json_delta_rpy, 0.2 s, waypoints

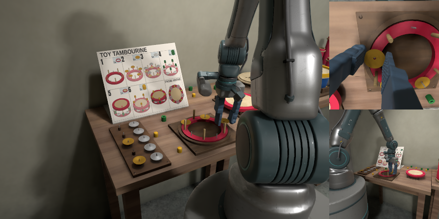R 423 -109 47, 1 5 -100, 13 99 5, 34. Camera -230 273 491, 85 -23 -48, -27 -96 -1

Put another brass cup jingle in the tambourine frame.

{"arm": {"position": {"x": 0.2, "y": 0.2, "z": -16.3}, "grip": 0.34}}
